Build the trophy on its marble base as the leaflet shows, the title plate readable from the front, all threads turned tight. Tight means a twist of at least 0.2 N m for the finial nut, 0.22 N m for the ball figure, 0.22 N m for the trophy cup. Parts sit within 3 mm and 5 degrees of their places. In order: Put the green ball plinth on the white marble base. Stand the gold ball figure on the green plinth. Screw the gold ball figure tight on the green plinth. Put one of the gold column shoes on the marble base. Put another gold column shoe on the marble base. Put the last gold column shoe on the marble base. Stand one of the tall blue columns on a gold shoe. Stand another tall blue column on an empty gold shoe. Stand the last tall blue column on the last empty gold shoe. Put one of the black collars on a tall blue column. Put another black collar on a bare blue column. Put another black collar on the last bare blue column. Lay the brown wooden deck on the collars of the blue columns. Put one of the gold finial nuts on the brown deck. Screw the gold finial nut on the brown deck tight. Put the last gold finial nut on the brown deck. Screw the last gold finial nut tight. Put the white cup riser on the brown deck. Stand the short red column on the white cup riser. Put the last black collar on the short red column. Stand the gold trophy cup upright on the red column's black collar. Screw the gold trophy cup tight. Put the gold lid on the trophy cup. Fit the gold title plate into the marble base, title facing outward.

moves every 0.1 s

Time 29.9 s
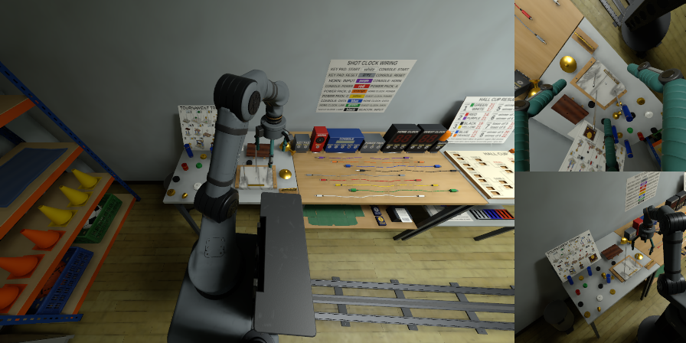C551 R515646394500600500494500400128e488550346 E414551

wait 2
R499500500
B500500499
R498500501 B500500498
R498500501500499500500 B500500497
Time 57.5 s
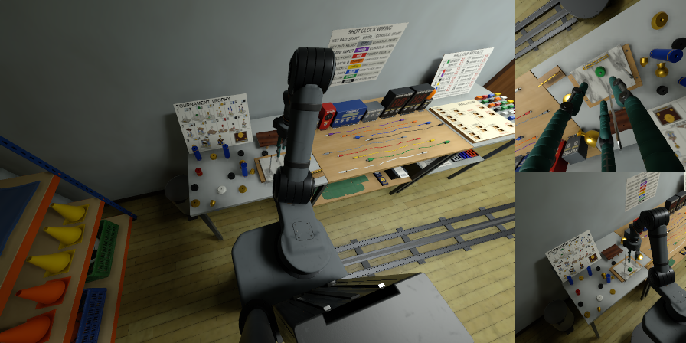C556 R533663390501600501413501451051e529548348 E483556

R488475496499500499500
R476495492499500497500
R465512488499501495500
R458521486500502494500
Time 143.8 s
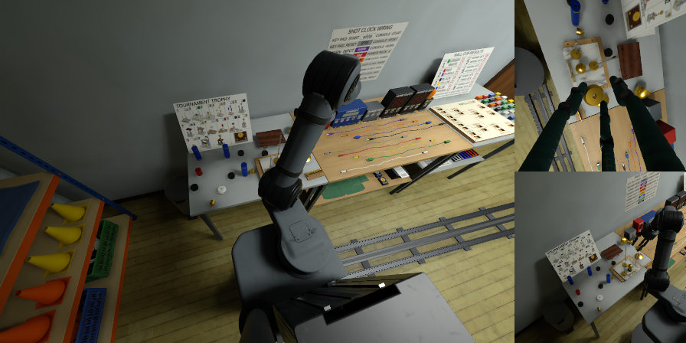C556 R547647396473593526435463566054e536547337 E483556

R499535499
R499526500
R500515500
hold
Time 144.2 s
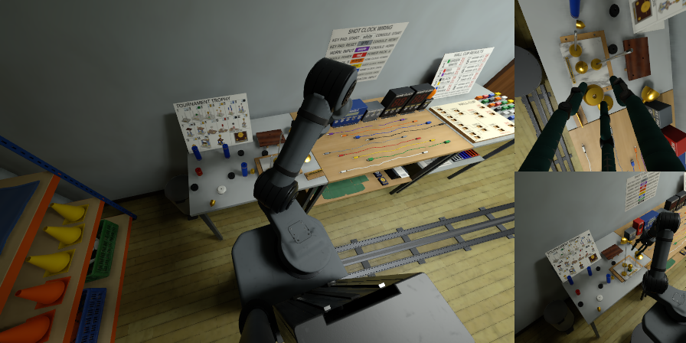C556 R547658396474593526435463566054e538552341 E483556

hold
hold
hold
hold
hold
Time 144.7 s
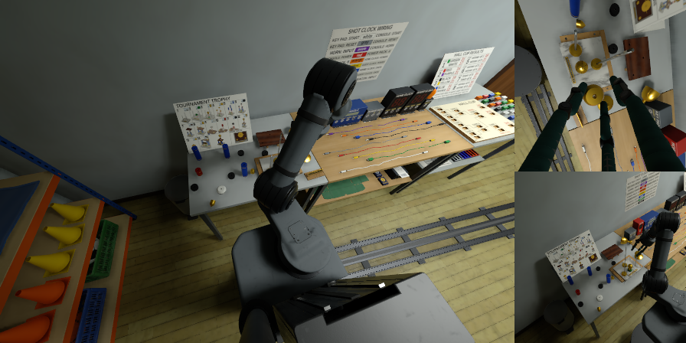C556 R547658396474593526435463566054e538551341 E483556

R500501500
R499503501
R499504501499500499500
R499504501
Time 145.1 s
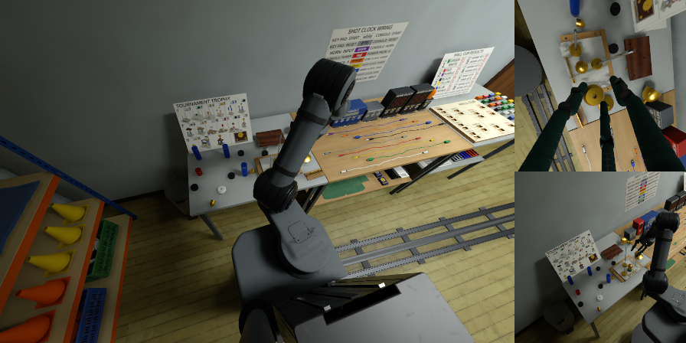C556 R546660396475593526434464566054e538552341 E483556

R499505500
R500505500
R500505500
R500505500
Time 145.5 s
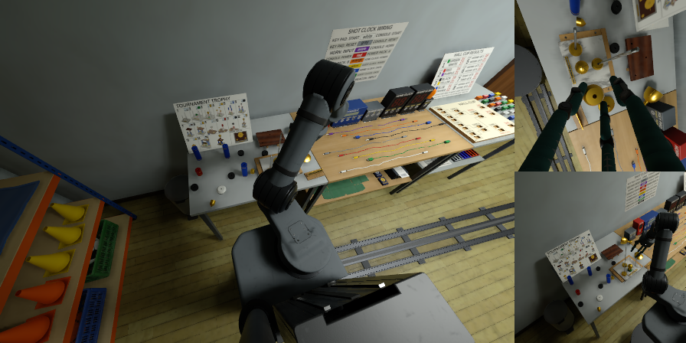C556 R546662396475593526434464566054e539553342 E483556

hold
R500501500
hold
hold
R500509500497500497500
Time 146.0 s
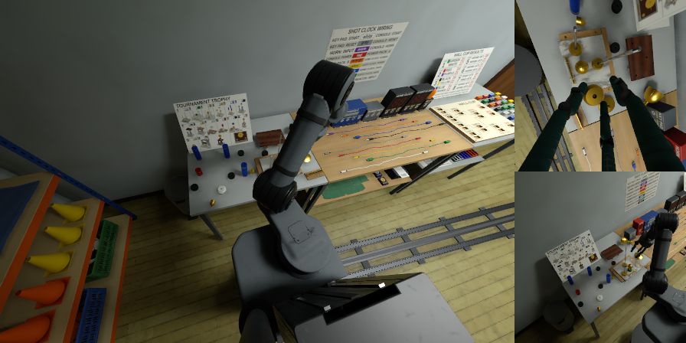C556 R546663396475594525434465567054e539553343 E483556

R500519501494500494500
R498524501492500492500
R498525501491500491500
R499526501495500493500
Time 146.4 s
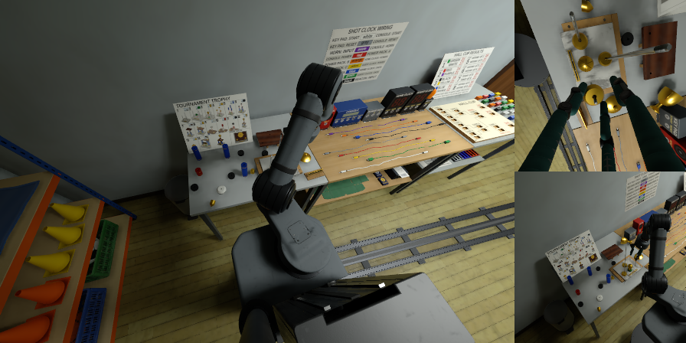C556 R546673397486598513431481570054e536558350 E483556

R500528500
R500528500
R500528500
R500528500
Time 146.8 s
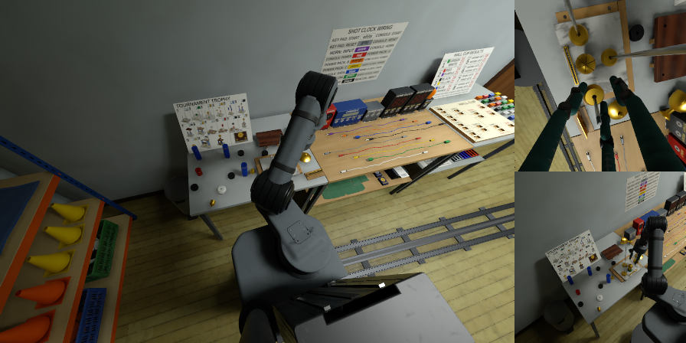C556 R546686397487598514431481570054e538565355 E483556

R500528500500500500500
R500526500
R500523500
R500518500
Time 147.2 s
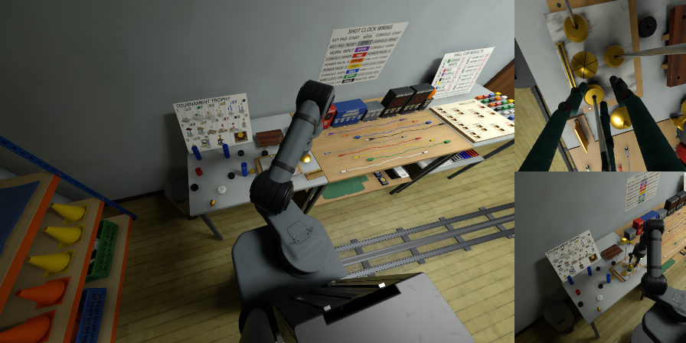C556 R546697397487598513431481570054e540573360 E483556

R500512499500500500510
R500506500
R500502500
hold
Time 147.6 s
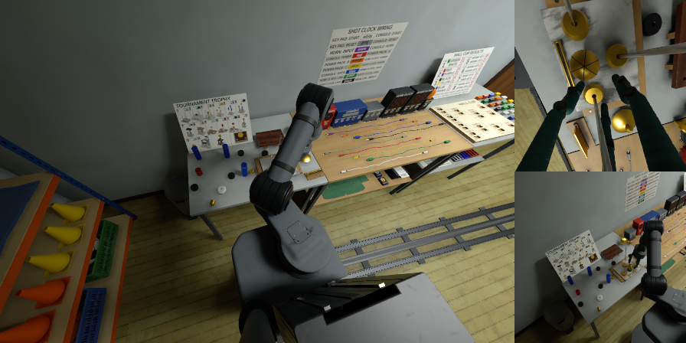C556 R546699397487598513431481570064e541575361 E483556

hold
hold
R500487500
R500473500
R500460500
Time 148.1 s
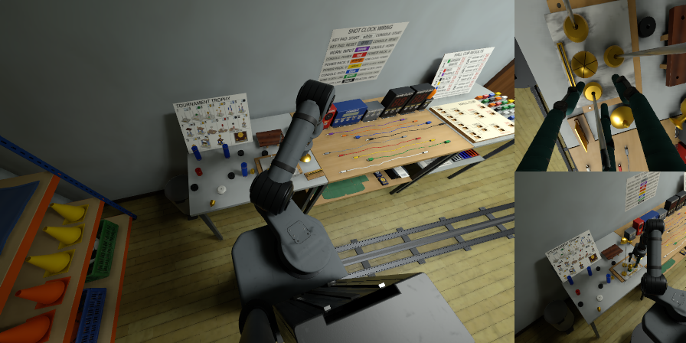C556 R546693397487598513431481570064e540571359 E483556

R500453499500500500500
R500449500
R500448500
R498449498
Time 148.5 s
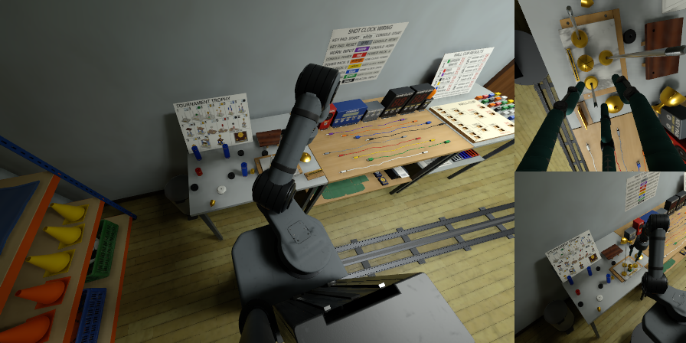C556 R546672397487598514431481569064e535557350 E483556

R495451496499500500490
R485460488498500499500
R474472480497500499500
R465489473497500498500
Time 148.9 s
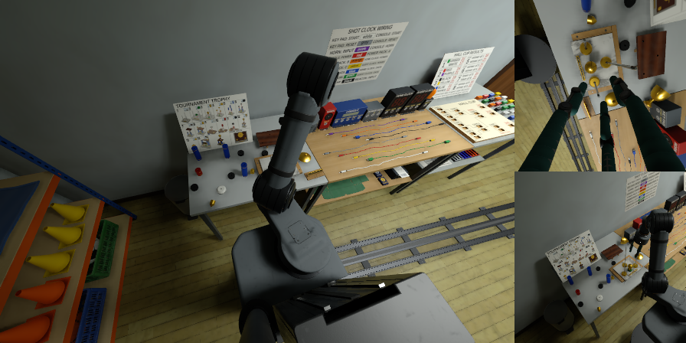C556 R539654392489599513430483570054e527547339 E483556

R460502470497500498500
R457509471496500498500
R456511476496500497500
R453512485496500497500
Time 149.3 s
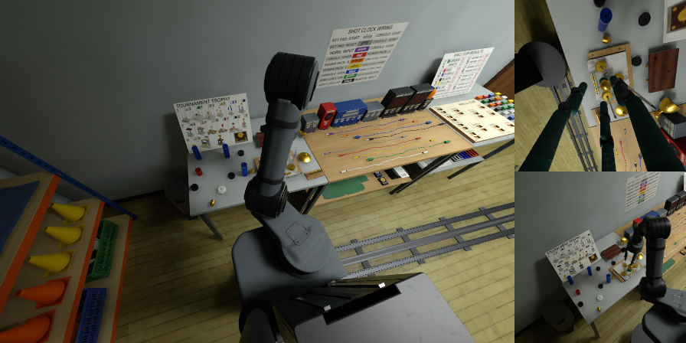C556 R522657380493599508430489571054e514545331 E483556

R451511494497500498500
R450511504497500498500
R451511511497500498500
R451511514497500498500
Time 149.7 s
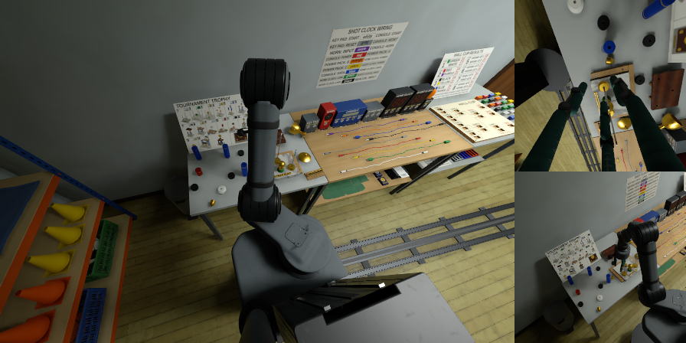C556 R500662381497600504430495571054e502548335 E483556

R453512515498500498500
R459521513498500498500
R468530510
R482531507500500500500
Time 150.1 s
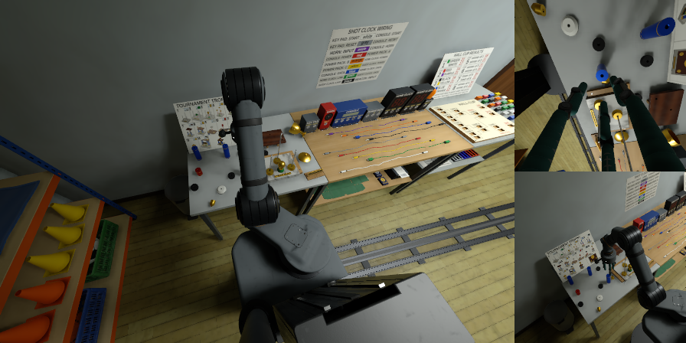C556 R483671386501600499430501571054e490557344 E483556

R494525503
R500513501
R501504500
hold
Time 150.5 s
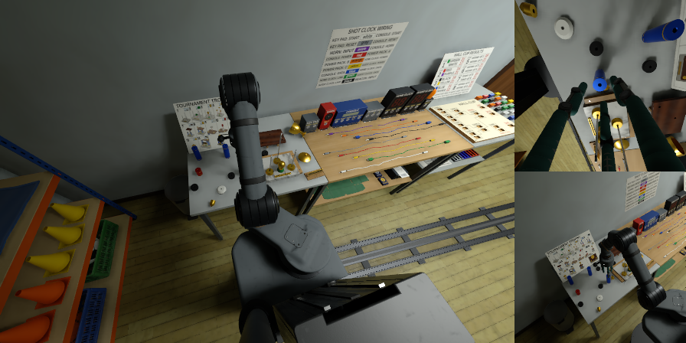C556 R481678387500600500430500571054e488561347 E483556

hold
hold
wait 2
R500512500
R501524499
